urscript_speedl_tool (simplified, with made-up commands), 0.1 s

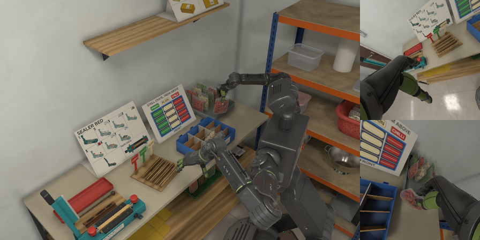R 225 1138 1721, 1 100 -1, -48 1 88, 2, tips 15 37 125, 21 55 125, 5 54 125, -10 40 66, -21 39 59. L 24 1016 983, 0 100 0, 88 0 -48, 96, tips 15 12 123, 21 -106 124, 4 -106 125, -13 -107 122, -28 -104 102. Base. Camera 1361, -2 60 80, 100 4 0

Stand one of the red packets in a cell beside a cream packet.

right: speedl(in_tool([0.090, -0.112, -0.025, -0.05, -0.05, -0.75]), a=5)
right: rq_move(255)
right: set_thumb([0.000, 0.000, 0.000])
right: set_index([0.000, 0.000, 0.000])
right: set_middle([0.000, 0.000, 0.000])
right: set_ring([0.000, 0.000, 0.000])
right: set_little([0.000, 0.000, 0.000])
left: speedl(in_tool([0.000, 0.000, 0.000, 0.00, 0.00, 0.00]), a=5)
left: rq_move(0)
left: set_thumb([0.000, 0.000, 0.000])
left: set_index([0.000, 0.000, 0.000])
left: set_middle([0.000, 0.000, 0.000])
left: set_ring([0.000, 0.000, 0.000])
left: set_little([0.000, 0.000, 0.000])
set_base([0.000, 0.000, 0.00])
